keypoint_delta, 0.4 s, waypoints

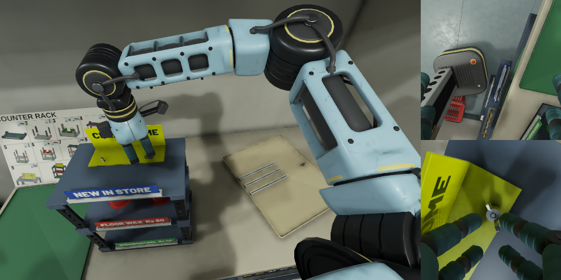R -173 360 324, -1 99 10, 53 9 -84, 15, tips 19 -16 131, 19 16 131, -19 16 131, -19 -16 131. L -487 456 -56, 8 100 4, -38 0 93, 112, tips 19 66 131, 19 -66 131, -19 -66 131, -19 66 131. Base. Head -32 44. Camera 1576, 0 70 72, 100 0 0

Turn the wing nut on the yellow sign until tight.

R516492504484504440525498510t500500500i500501500m500500500r500500500 L500500500500500501500500501t500500500i500500500m500499500r500500500 B500500500
